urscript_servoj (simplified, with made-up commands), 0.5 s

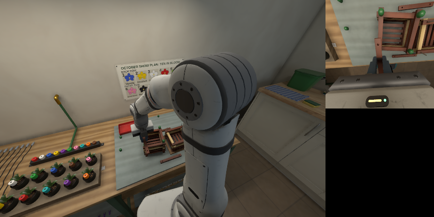R joints -23 6 127 1 47 15, 408 151 196, 0 1 -100, 14 -99 -1, 15. Torso joints 502. Camera 8 131 726, 77 -17 -62, -22 -98 0
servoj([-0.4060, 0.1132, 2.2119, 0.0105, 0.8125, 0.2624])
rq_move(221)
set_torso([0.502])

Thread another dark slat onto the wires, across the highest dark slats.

servoj([-0.0923, 0.1270, 2.1347, 0.0005, 0.8774, -0.0446])
rq_move(255)
